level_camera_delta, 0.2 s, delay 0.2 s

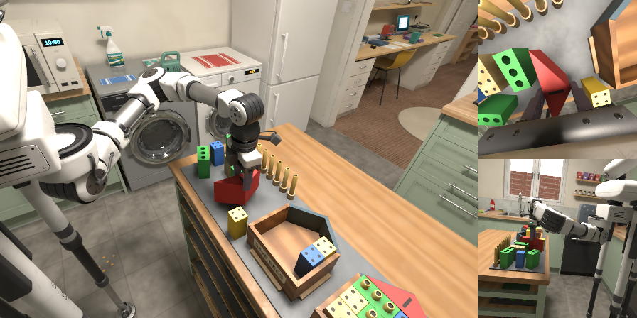R 27 487 504, 0 100 0, 43 0 -90, 50. Base. Camera 606, 2 63 78, 100 -4 0

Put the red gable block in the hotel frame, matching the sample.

R543417474500459501490 B500500500
